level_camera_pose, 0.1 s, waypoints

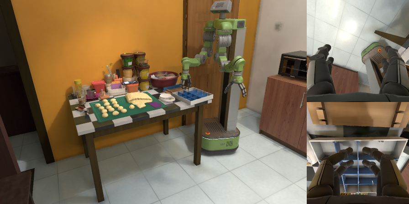R 286 680 1956, 0 100 -1, 84 0 54, 22, tips 18 -19 146, 18 19 146, -18 19 147, -18 -20 147. L 633 617 1592, 0 100 0, -74 0 67, 126, tips 18 74 147, 18 -74 147, -18 -74 147, -18 74 147. Base. Camera 754, -2 39 92, 100 4 0
R571670739500600499584500554022t500500500i500500500m500500500r500500500 L658654648500600500426500567126t500500500i500500500m500500500r500500500 B500500500

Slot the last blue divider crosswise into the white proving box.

R571670740500600499586500551021t500502501i500498500m500497500r500503500
